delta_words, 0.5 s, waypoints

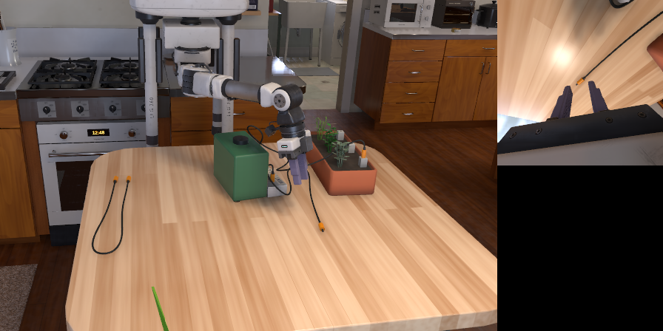R 166 605 1312, 22 96 -14, 53 0 85, 31. Base. Camera 737, 2 40 92, 100 -4 0

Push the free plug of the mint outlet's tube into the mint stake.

R right 32 down 35 near 28 tipnear 15 cw 28 tipright 14 B500500500
